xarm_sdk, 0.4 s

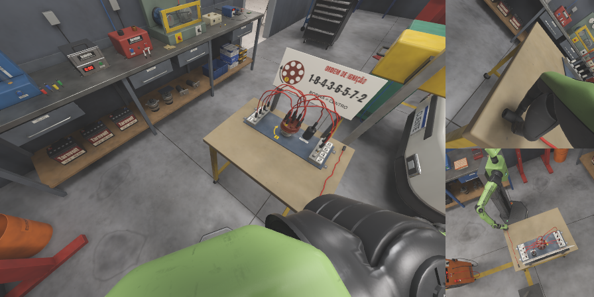R 127 -506 16, 10 -20 -97, 89 45 0, 2, tips 13 34 124, 17 58 125, 6 44 69, -10 40 60. Base. Head -18 56. Camera 117 -22 800, 53 -17 -83, -31 -95 0
arm.set_servo_cartesian([127.3, -505.6, 15.8, 180.0, 13.1, 116.8])
arm.set_gripper_position(13)
arm.move_thumb(13.4, 34.4, 123.9)
arm.move_index(16.5, 58.2, 125.4)
arm.move_middle(6.4, 43.6, 68.9)
arm.move_ring(-9.7, 40.3, 60.4)
base.move(0.0, 0.0, 0.0)
head.move(-18.1, 56.0)

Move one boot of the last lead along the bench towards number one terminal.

arm.set_servo_cartesian([131.8, -500.3, 19.8, 179.6, 11.3, 115.7])
arm.set_gripper_position(0)
arm.move_thumb(18.0, 56.3, 115.4)
arm.move_index(19.8, 37.6, 116.4)
arm.move_middle(6.4, 43.6, 65.4)
arm.move_ring(-9.7, 41.3, 56.9)
